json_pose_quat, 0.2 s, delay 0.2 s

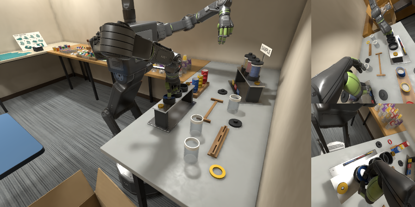R 308 -75 151, 16 -29 -94, -45 83 -34, 0, tips 18 35 106, 19 56 108, 6 44 67, -10 42 60, -22 40 54. L 400 372 367, 1 -1 -100, -47 88 -1, 46, tips 15 -16 124, 24 -77 126, 6 -77 125, -10 -41 66, -22 -39 60. Base. Camera 683 -686 573, -52 68 -53, 81 58 -6
{"right": {"position": [0.308, -0.075, 0.151], "rotation": [0.044, -0.244, 0.955, -0.165], "gripper": 0.000, "thumb": [0.018, 0.035, 0.106], "index": [0.019, 0.056, 0.108], "middle": [0.006, 0.044, 0.067], "ring": [-0.010, 0.042, 0.060], "little": [-0.022, 0.040, 0.054]}, "left": {"position": [0.400, 0.372, 0.367], "rotation": [0.002, -0.240, 0.971, -0.004], "gripper": 0.046, "thumb": [0.015, -0.016, 0.124], "index": [0.024, -0.077, 0.126], "middle": [0.006, -0.077, 0.125], "ring": [-0.010, -0.041, 0.066], "little": [-0.022, -0.039, 0.060]}, "base": [0.000, 0.000, 0.000]}

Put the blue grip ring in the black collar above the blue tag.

{"right": {"position": [0.307, -0.075, 0.152], "gripper": 0.013, "thumb": [0.018, 0.027, 0.106], "index": [0.017, 0.066, 0.107], "middle": [0.006, 0.044, 0.070], "ring": [-0.010, 0.041, 0.062], "little": [-0.022, 0.040, 0.056]}, "left": {"gripper": 0.047, "little": [-0.021, -0.039, 0.059]}}
